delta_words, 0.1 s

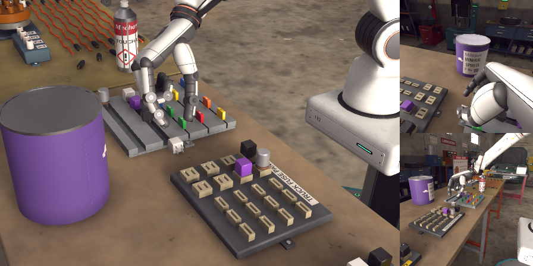R -39 470 839, 24 86 -45, -87 -1 -49, 16, tips 21 40 177, 22 93 179, 9 61 105, -14 57 94, -30 55 85. Base. Camera 532, 1 52 85, 100 -2 0

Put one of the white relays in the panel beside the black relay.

R down 19 away 1 tipnear 3 tipright 2 open 1t500500500i499500500m500501500r500500500l500500500 B500500500
